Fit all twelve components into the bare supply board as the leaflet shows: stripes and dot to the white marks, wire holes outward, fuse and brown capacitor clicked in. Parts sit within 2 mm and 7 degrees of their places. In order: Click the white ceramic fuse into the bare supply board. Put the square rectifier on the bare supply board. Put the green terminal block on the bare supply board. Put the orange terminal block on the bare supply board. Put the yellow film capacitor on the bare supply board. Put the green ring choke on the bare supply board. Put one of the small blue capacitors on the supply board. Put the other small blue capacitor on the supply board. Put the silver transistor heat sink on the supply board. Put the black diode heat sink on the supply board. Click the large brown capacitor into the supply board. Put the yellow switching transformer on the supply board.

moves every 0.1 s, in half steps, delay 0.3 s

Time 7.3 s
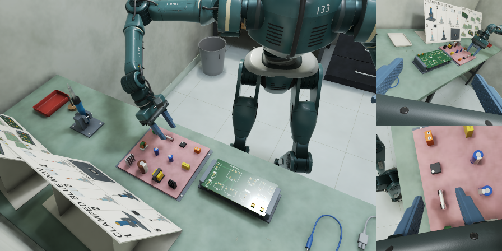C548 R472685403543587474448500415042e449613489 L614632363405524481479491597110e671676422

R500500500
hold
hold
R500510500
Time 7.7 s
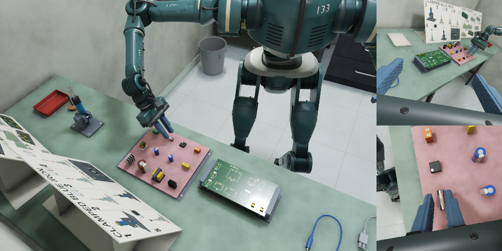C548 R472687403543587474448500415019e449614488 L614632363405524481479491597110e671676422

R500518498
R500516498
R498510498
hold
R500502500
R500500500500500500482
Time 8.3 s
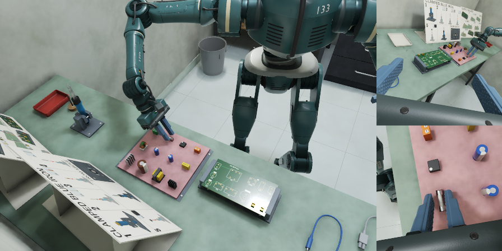C548 R472690403543587474448500415019e449615487 L614632363405525482479491597110e671676422

hold
hold
hold
hold
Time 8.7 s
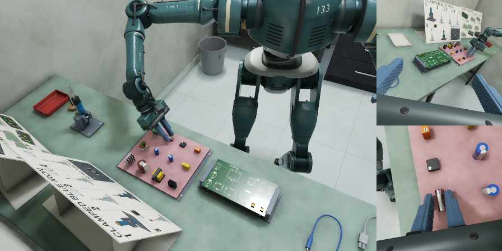C548 R471690403543587474448500415012e449615487 L614632363405524481479491597110e671676422

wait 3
R500490500
R502478500
R511460489
R521448475
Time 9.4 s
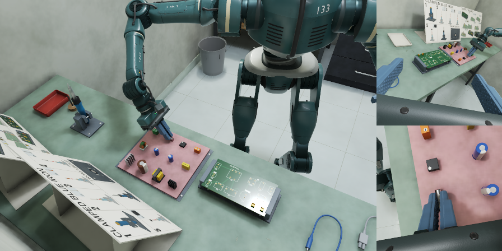C548 R471690403543587474448500415005e449615488 L614632363405524481479491597110e671676422

R541450455500500500500
R559460435
R570474426
R572486423
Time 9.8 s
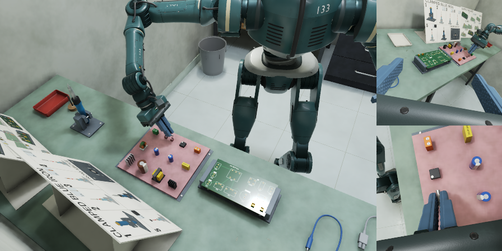C548 R477679398542587474448500415005e449616485 L614632364405524481479491597110e671676422

R571494421e512550414
R571498421
R571500421
R573500421
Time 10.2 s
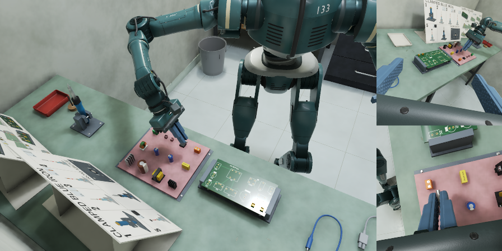C548 R490675383543587475448501415005e451629468 L614632363405525481479491597110e671676422

R572500423498500502500
R572500423
R571500421
R572500423498502500500
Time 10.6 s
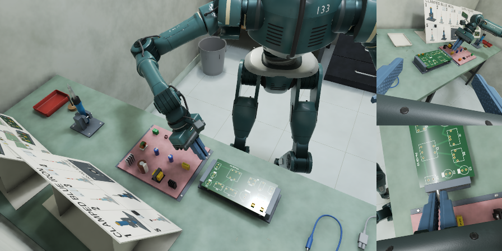C548 R506675366543587475448501414005e458637448 L614632363405525481479491597110e671676422

R572500423
R570500424
R562500430
R555500439
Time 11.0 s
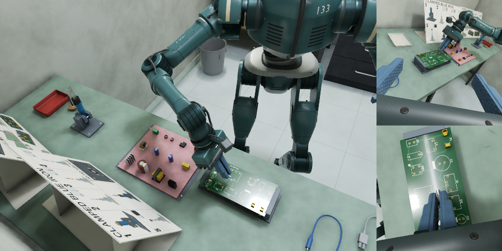C548 R525675347542587474448500415005e471639429 L614632364405525481479491597110e671676422

R541504455
R527510471
R516512482
R507514491
